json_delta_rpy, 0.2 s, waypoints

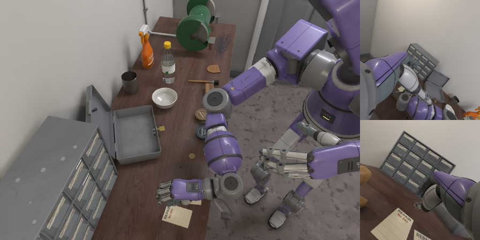R 689 -149 65, 50 -40 -77, 60 -48 64, 21, tips 15 29 124, 21 65 126, 4 64 125, -12 65 122. L 489 29 430, -4 -90 -44, -100 4 2, 96, tips 15 12 123, 21 -106 124, 4 -106 125, -13 -107 122. Camera 850 127 858, -40 -50 -77, -78 63 0

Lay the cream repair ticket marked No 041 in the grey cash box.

{"right": {"position": {"x": 7.6, "y": -6.2, "z": -18.9}, "rotation": {"roll": 0.0, "pitch": 0.1, "yaw": 0.0}, "grip": 0.21, "thumb": {"thumb_x": -0.1, "thumb_y": -0.2, "thumb_z": 0.0}, "index": {"index_x": 0.0, "index_y": -0.5, "index_z": -0.8}, "ring": {"ring_x": 0.0, "ring_y": 0.5, "ring_z": 0.0}}, "left": {"position": {"x": 0.0, "y": -0.1, "z": 0.0}}}
